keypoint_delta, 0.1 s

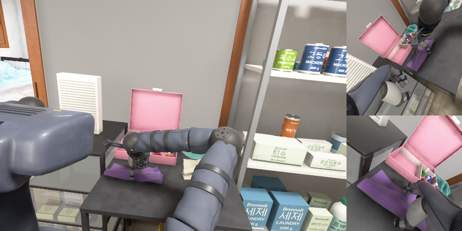R -116 514 702, 0 100 0, 7 0 100, 72, tips 15 3 124, 24 90 126, 6 90 126, -10 40 66, -21 39 60. L -334 403 621, 0 100 0, -56 0 -83, 16, tips 15 -31 124, 24 -62 125, 7 -62 125, -10 -40 66, -21 -39 60. Base. Camera 545, 3 33 94, 100 -9 0

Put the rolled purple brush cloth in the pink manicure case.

R500509500500500505499500496t500500500i500500500m500500500r500500500l500500500 L500500500502500503497500496t500501500m500500501r500500500l500500500
